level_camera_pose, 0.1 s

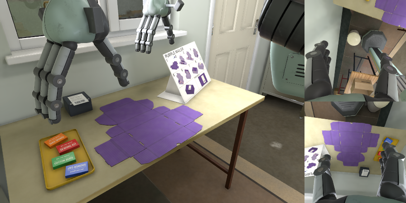R 18 140 688, 0 100 0, -66 0 -75, 126, tips 0 -75 145, 23 74 147, 0 74 147, -23 74 147. L -109 142 313, 1 100 0, 66 0 75, 126, tips 0 76 145, 23 -74 147, 0 -74 147, -23 -74 147. Base. Camera 544, -1 46 89, 100 2 0
R504535422500600500434500425126t500500500i500500500m500500500r500500500 L473535328501600500566500575126t500500500i500500500m500500500r500500500 B500500500

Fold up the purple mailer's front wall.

R505535422500600500434500425126 L472536328501600503563497578126
